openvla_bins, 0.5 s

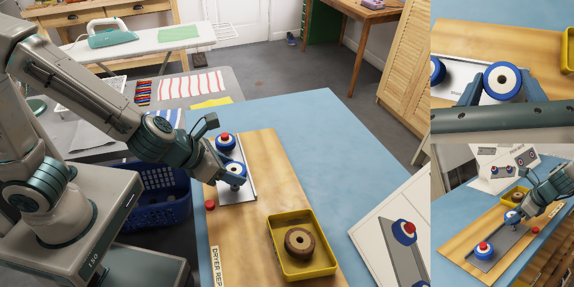R 43 64 636, 72 33 62, 37 58 -73, 57. Camera 1419, -10 -76 -65

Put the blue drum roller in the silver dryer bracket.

131 146 143 128 128 128 109
